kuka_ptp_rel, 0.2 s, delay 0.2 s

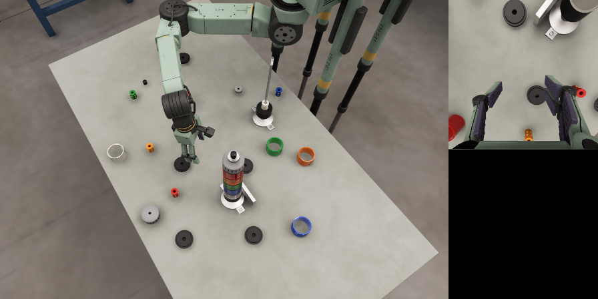R joints 42 90 -85 109 -81 91 -61, 664 129 88, -10 11 -99, 78 62 -1, 78. Torso joints 617. Base. Camera 870 628 1117, -24 -38 -89, -83 55 -1

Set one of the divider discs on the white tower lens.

PTP_REL {A1 -1.48, A2 -0.29, A3 -2.18, A4 -2.48, A5 -2.58, A6 -0.83, A7 1.51}
